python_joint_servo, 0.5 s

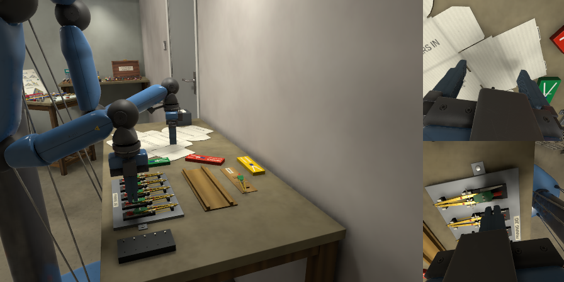R joints 1 -22 133 0 -112 77, 290 -220 58, 0 -1 -100, -98 -20 0, 3. L joints 12 -2 116 0 -114 -13, 399 287 57, 0 0 -100, 0 -100 0, 94. Torso joints 686. Base. Camera 420 -941 441, 11 94 -31, 99 -13 -2
right.servo_j([0.016, -0.377, 2.325, -0.007, -1.946, 1.349])
right.gripper.move(0.003)
left.servo_j([0.218, -0.041, 2.029, -0.001, -1.988, -0.218])
left.gripper.move(0.094)
torso.move(0.686)
base.move(0.000, 0.000, 0.000)

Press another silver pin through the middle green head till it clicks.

right.servo_j([-0.326, -0.351, 2.294, 0.002, -1.939, 1.696])
right.gripper.move(0.000)
